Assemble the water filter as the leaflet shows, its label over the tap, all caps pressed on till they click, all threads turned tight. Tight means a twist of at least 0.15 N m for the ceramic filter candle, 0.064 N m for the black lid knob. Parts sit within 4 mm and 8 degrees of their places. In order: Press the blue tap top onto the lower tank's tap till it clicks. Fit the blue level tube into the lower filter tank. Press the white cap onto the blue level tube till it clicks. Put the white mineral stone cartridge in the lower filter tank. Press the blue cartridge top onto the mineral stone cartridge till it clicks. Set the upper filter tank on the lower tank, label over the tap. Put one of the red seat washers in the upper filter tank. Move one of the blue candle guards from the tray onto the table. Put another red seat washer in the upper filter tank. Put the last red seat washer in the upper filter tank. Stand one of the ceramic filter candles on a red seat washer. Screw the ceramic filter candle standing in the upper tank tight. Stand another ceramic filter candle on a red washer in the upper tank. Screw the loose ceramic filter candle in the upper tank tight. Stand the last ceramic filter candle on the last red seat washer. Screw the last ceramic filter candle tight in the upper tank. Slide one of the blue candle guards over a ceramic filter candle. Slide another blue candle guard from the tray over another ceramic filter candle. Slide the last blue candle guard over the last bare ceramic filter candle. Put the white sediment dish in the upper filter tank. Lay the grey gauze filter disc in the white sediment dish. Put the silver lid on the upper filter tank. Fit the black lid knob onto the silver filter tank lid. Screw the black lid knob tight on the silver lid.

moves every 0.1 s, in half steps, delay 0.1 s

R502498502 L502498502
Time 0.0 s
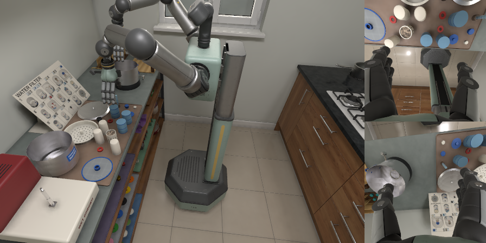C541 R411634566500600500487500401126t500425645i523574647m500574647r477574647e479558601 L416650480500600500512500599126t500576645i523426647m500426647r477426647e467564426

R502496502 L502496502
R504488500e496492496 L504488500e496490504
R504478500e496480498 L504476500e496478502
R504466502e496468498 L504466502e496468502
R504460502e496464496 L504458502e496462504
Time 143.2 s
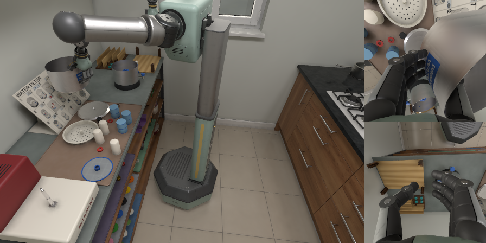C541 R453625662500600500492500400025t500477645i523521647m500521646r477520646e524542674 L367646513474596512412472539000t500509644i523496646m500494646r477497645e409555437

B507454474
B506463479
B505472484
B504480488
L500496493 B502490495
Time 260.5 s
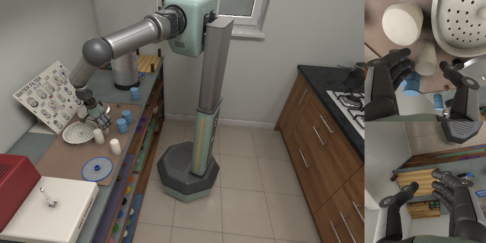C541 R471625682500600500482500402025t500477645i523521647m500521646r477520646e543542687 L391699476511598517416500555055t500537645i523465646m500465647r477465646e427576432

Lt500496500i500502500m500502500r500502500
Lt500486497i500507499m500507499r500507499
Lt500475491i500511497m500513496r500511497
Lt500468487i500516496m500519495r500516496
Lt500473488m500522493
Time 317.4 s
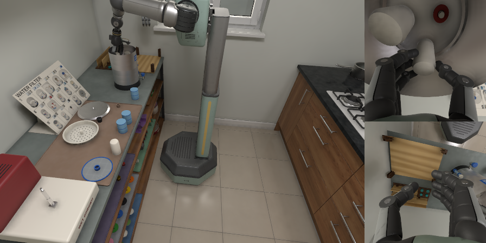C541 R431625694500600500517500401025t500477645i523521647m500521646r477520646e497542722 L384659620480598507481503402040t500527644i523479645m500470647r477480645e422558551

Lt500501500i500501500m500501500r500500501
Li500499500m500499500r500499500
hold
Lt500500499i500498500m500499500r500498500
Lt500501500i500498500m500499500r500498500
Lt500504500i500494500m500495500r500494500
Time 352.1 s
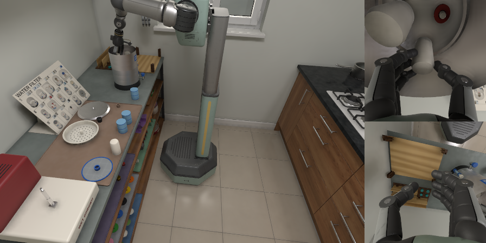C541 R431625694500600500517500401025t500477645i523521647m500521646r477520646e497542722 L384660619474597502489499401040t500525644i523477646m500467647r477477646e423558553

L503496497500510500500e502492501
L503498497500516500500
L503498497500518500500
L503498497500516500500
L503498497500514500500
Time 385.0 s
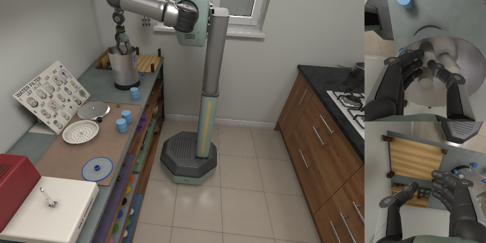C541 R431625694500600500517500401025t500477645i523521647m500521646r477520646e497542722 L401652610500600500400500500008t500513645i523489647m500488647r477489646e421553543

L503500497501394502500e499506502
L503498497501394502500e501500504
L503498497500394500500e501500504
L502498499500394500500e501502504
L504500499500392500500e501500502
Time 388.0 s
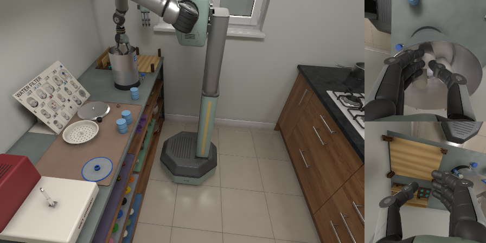C541 R431625694500600500517500401025t500477645i523521647m500521646r477520646e497542722 L401653609500600500400500502006t500515645i523489647m500492645r477489646e427538550

L509510498499614498500i500499500m500489505e500508508
L509510498501614498500m500488504e495512503
L509512497501614498500t500496498m500488504e496510505
L509512497499612498500m500488504e498512508
L510512495499612498500t500498499m500488505e498512506
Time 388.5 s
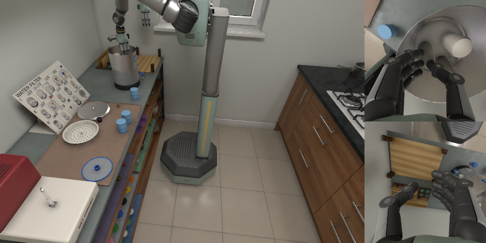C541 R431625694500600500517500401025t500477645i523521647m500521646r477520646e497542722 L401653610500600500454500589004t500512645i523489647m500490646r477489646e429536552

L510510495499614498500e497512503
L506510493500614500500m500487505e495512503
L504512495500612500500t500502500e497510503
L502512494499612498500t500503501e498510506
L501512496499604498500e495514503
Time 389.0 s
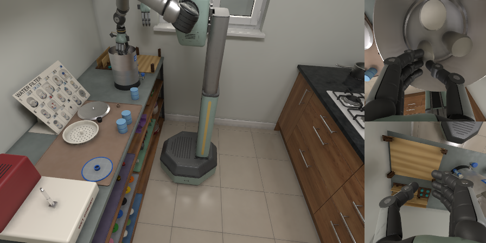C541 R431625694500600500517500401025t500477645i523521647m500521646r477520646e497542722 L402653610499600500553501585004t500510644i523489647m500489646r477489646e429537552

L501512496501586498500e496510501
L501512496501560498500e499506504
L501512498500528500500e498508506
hold
Lm500487505
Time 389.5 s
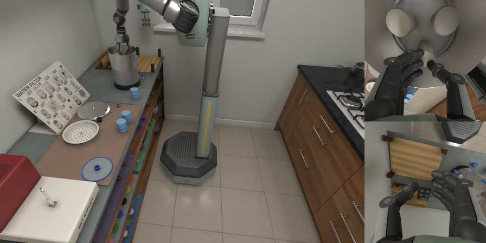C541 R431625694500600500517500401025t500477645i523521647m500521646r477520646e496542722 L402653609499600499594501535006t500512645i523489647m500489646r477489646e429536552

hold
L502506499
L502496499
L501492498501486498500
L499496498501458498500
L501498496502430501500m500504498
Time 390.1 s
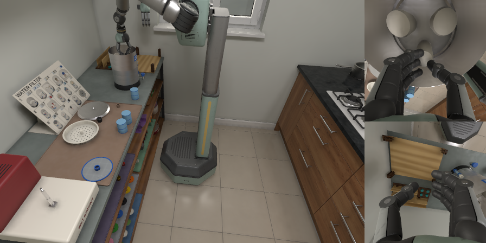C541 R431625694500600500517500401025t500477645i523521647m500521646r477520646e496542722 L402652610500600499592501538015t500512645i523489647m500480650r477489646e429536551

L504496495501406502500m500510496
L504496495500394500500m500510496
L503498497500390500500m500507498
L502500499500388500500m500503499
L502500499500388500500
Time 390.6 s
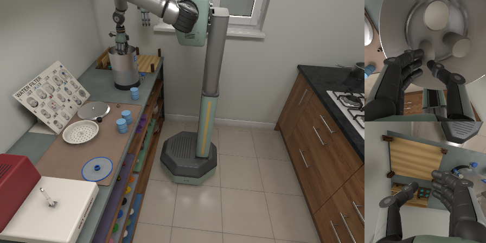C541 R431625694500600500517500401025t500477645i523521647m500521646r477520646e497542722 L402652609500600500530500596008t500512645i523489647m500487647r477489646e424543546

L503500497500390500500
L501500496499386502500
L501500496499388502500
L503498497500390500500e496520499
L502498499500390500500e499508502
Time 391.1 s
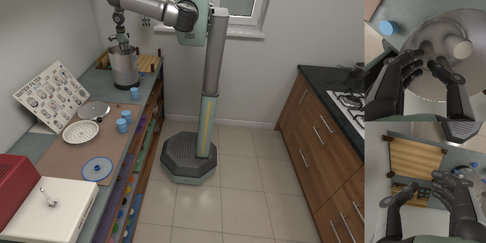C541 R431625694500600500517500401025t500477645i523521647m500521646r477520646e497542722 L401652610500600500430500572007t500512645i523489647m500488647r477489646e421553543

L502498499499390502500e502498507
L502500499499386502500e501502504
L501498498500388500500e501502504
L501500496502388501500e499504502
L501498498501388502500e499504502
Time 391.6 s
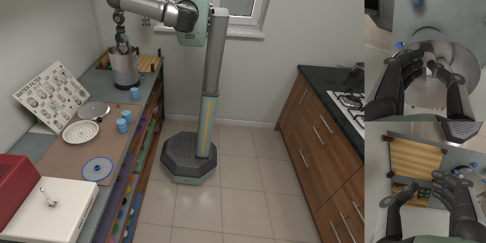C541 R431625694500600500517500401025t500477645i523521647m500521646r477520646e497542722 L401652610501600500403501475007t500512645i523489647m500488647r477489646e421553543

L502498499500388500500e500504506
L502498499500386500500e500506506
L501500496500400500500
L501498496500418500500
L501502496500442500500
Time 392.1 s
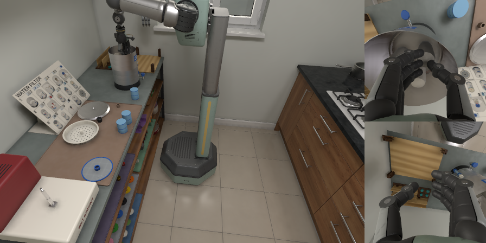C541 R431625694500600500517500401025t500477645i523521647m500521646r477520646e497542722 L401652610500600500472500404007t500512645i523489647m500488647r477489646e421555542

L503506497500476500500
L503510497
L502510499
L503512497499516502500
L503512497500544500500
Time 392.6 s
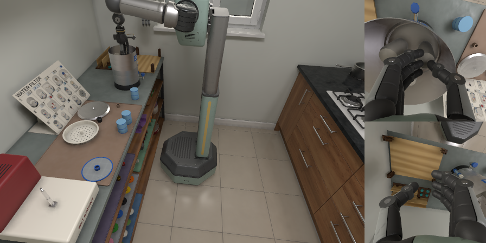C541 R431625694500600500517500401025t500477645i523521647m500521646r477520646e497542722 L401653610500600500499500400006t500513645i523489647m500489646r477489646e420558542

L503512497501576498500
L503512497501600498500t500501500
L503512497500612500500
L503512497500618500500m500498502e509472517
L501510496498618499500t500500501
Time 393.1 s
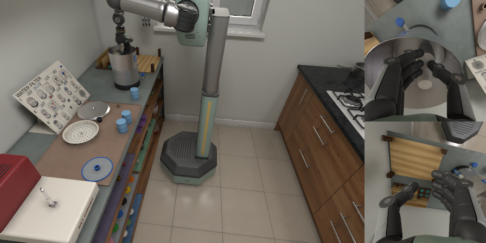C541 R431625694500600500517500401025t500477645i523521647m500521646r477520646e496542722 L401653610500600501432500426006t500513644i523489647m500490646r477489646e421554543

L501510496498618499500
L501510498501618498500
L501510498501616498500m500497502
L503512497500618500500e515472525
L503510497500618500500m500497503e519470529
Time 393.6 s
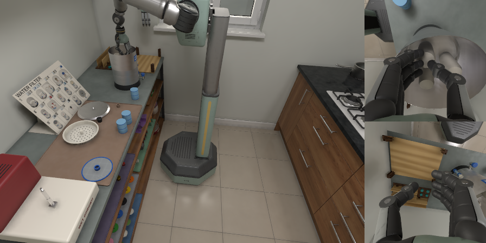C541 R431625694500600500517500401025t500477645i523521647m500521646r477520646e496542722 L401653610500600500404500527007t500513645i523489647m500489646r477489646e424545547

L503510497498616499500m500497503
L501510496500614500500
L501512496500614500500m500496503e506496514
L501512496500614500500e498508506
L501512498500610500500m500495503e497512503
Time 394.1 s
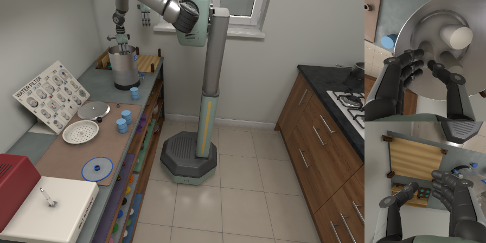C541 R431625694500600500517500401025t500477645i523521647m500521646r477520646e496542722 L401653610500600500479500598006t500514645i523489647m500490646r477489646e428537552

L501512498500612500500e497512503
L501510498501614498500e498508506
L501512498501614498500t500499499e496510501
L501512498500608500500m500494503e499506504
L502510499500594500500e497510503
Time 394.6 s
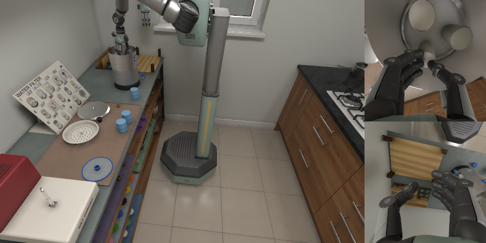C541 R431625694500600500517500401025t500477645i523521647m500521646r477520646e496542722 L401654610500600500573500568006t500514645i523489647m500490646r477489646e428537552

L502510499500572500500
L502510499501540498500m500493504
Lm500492504
hold
Lm500491504
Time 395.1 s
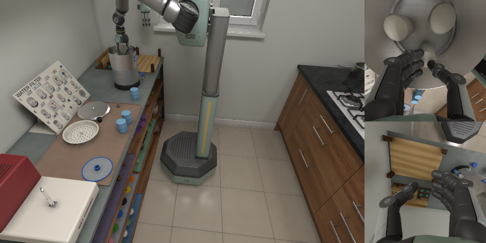C541 R431625694500600500517500401025t500477645i523521647m500521646r477520646e496542722 L401654609499600500598501522005t500513645i523489647m500490646r477489646e429536552

L504508499
L504496499m500490504
L502482499t500502500i500498500m500488504r500497500
L501472498498498499500t500506500i500494500m500485502r500494500
L502468499496492499500t500509500i500491500m500494498r500491500
L504478499492488498500t500512500i500489500m500496497r500489500
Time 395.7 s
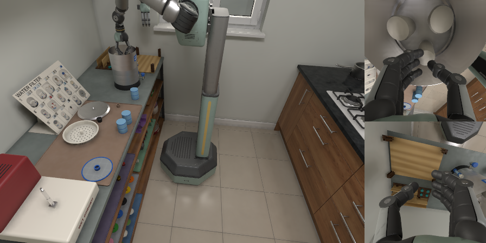C541 R431625694500600500517500401025t500477645i523521647m500521646r477520646e497542722 L400650610500600499597500523018t500514645i523487646m500479650r477487646e430534552

L505488497490486497500t500512500i500488500m500495497r500488500
L502496499490484497500t500513500i500488500m500492499r500488500
L500498500490484497500t500512500i500488500m500490499r500488500
L499496498490482497500i500492500m500493500r500492500
L501496498491484495500e503522526
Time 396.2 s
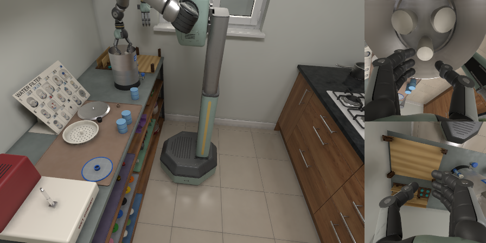C541 R431625694500600500517500401025t500477645i523521647m500521646r477520646e497542722 L401647610503600491593500536043t500530645i523471647m500470647r477471646e432535558

L502496499491484495500e498532527
L504496499491484495500
L503496497491484495500
L501498496491484495500
L501502498491484495500
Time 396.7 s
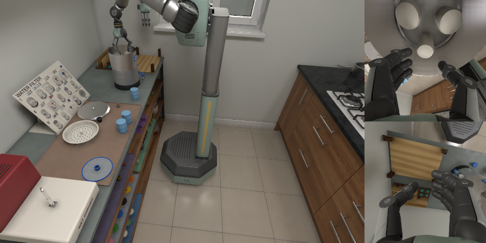C541 R431625694500600500517500401025t500477645i523521647m500521646r477520646e497542722 L401646610510598483587500550052t500535645i523466647m500466647r477466646e432540563

L502508499493486496500
L503522497
L503530497498498499500
L502520494
hold
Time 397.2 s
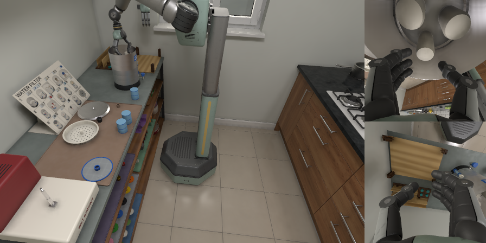C541 R431625694500600500517500401025t500477645i523521647m500521646r477520646e497542722 L401651610515597479581500558052t500535645i523466647m500466647r477466646e433546569

hold
hold
hold
L502510499
L502522499
L503528497e496532507
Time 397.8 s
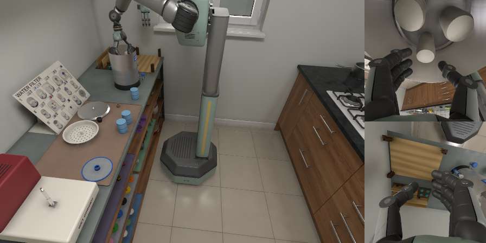C541 R431625694500600500517500401025t500477645i523521647m500521646r477520646e497542722 L400653610515597479581500558052t500535645i523466647m500466647r477466646e433547569

L503528497e493540504
L503520497
L503512497
L503506497
hold
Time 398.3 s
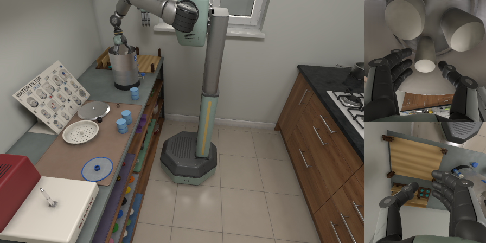C541 R431625694500600500517500401025t500477645i523521647m500521646r477520646e497542722 L400659610515597479581500558052t500535645i523466647m500466647r477466646e432554570

hold
Lt500499500i500502500m500502500r500501500
Lt500495500i500505500m500505500r500505500
Lt500492500i500509500m500509500r500508500
Lt500490500i500505500m500505500r500506500
Lt500495500i500505500m500500499r500505500
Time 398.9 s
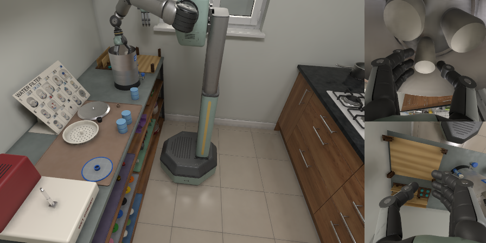C541 R431625694500600500517500401025t500477645i523521647m500521646r477520646e497542722 L400659610515597479581500558043t500531645i523472647m500470647r477471646e432554570

Lt500501500i500504500m500499500r500505500
Lt500492498i500504499m500507499r500503499
Lt500483495i500507498m500513498r500507498
Lt500476491i500510497m500516496r500509497
Lt500477492
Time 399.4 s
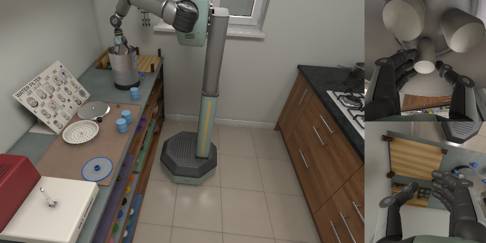C541 R431625694500600500517500401025t500477645i523521647m500521646r477520646e497542722 L401659610515597479581500558041t500528645i523479645m500470647r477478645e432554570

Lt500477492i500508498m500519496r500507499
Lm500519495
hold
L501498496500502500500
L505500497500508500500
L508502500501514498500
L510502501501524498500
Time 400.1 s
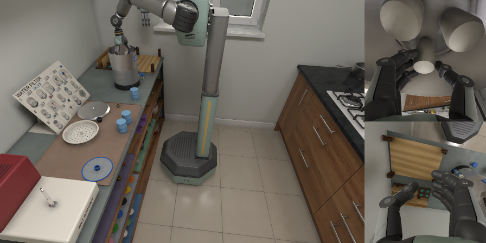C541 R431625694500600500517500401025t500477645i523521647m500521646r477520646e497542722 L401660611514597478584501555040t500527644i523480645m500470647r477481645e432554570

L510502501502532499500e505502510
L510502501502528499500e502508507
L508502500501520498500e502512507
L508502500501512498500
hold
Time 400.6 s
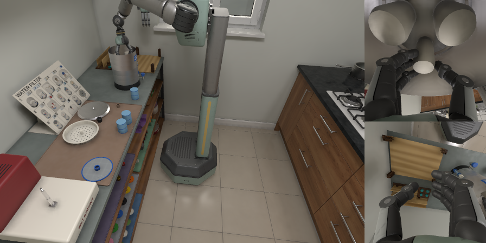C541 R431625694500600500517500401025t500477645i523521647m500521646r477520646e497542722 L401660611509597475593501536040t500526644i523479645m500469647r477480645e433553571

hold
L508502500501506498500
L508502500501510498500
L508502500502512499500
L508502500502512499500
hold
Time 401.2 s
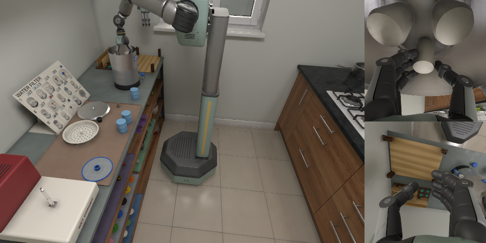C541 R431625694500600500517500401025t500477645i523521647m500521646r477520646e497542722 L401660611507597475595501532040t500526644i523479645m500469647r477480646e433552571

L506502500
L506502500501504498500
hold
Lt500484495i500507498m500516497r500505498
L506500500t500495498i500502499m500505499r500502499
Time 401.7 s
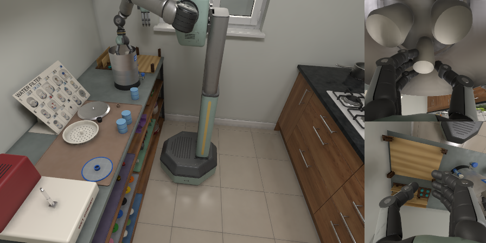C541 R431625694500600500517500401025t500477645i523521647m500521646r477520646e497542722 L401659611507597475596501529041t500527644i523478646m500468647r477480645e433552572

L506498500t500501500i500499500m500499500r500499500
hold
Lt500501500r500499500
Lt500501500i500499500m500500499r500499500
Lt500503500i500497500m500498500r500497500
Lt500506500i500492500m500495499r500491500
Li500490501r500487501
Li500493501m500497500r500487501
L503490497m500501500r500495500
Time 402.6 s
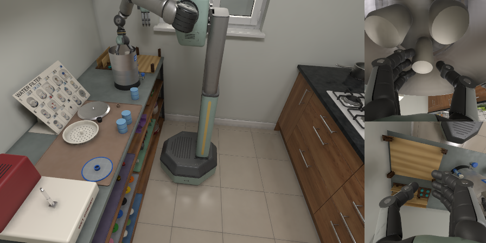C541 R431625694500600500517500401025t500477645i523521647m500521646r477520646e497542722 L402659611507597475596500528052t500532644i523471646m500463646r477472646e433552572

L503472497m500503500
L502448494500498500500r500502500
L500422494502496499500m500503500e505462491
L491422487507486496500t500498501i500503500r500502501
L475452478514470494500t500496500i500505500m500505500r500504500
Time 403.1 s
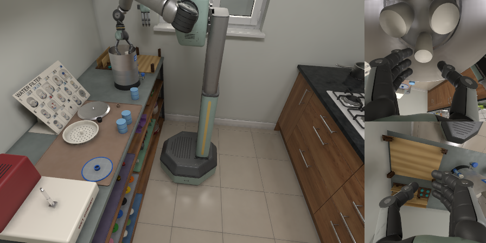C541 R431625694500600500517500401025t500477645i523521647m500521646r477520646e497542722 L401649611508597476596500529052t500534644i523467647m500464646r477467646e434545569

L463480470519458491500i500505500m500505500r500505500
L455492468524454490500t500495500i500505500m500505500r500505500
L456496466525452493500i500503500m500505500r500504500
L460494467525452495500m500505500r500503500
L463494470523452499500t500495499i500504499m500503499r500503499
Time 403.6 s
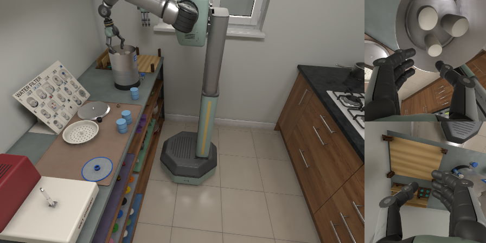C541 R431625694500600500517500401025t500477645i523521647m500521646r477520646e496542722 L391642605519598499578485561041t500529645i523473647m500470646r477472647e425545549

L472494475521460500500t500500501i500501500m500501500r500501500
L477496479516470501500i500499500m500501500
L485498487512482502500t500501501
L493498494506490502500i500499500
hold
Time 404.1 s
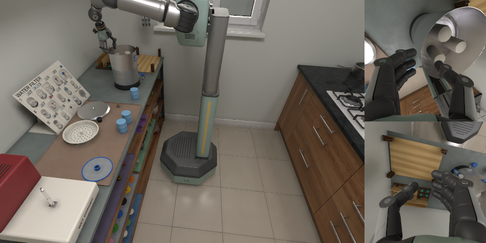C541 R431625694500600500517500401025t500477645i523521647m500521646r477520646e497542722 L383641600516596523554472579037t500528645i523474646m500474646r477474646e420550528

L503498497
L503498497502500501500
hold
hold
L503510497
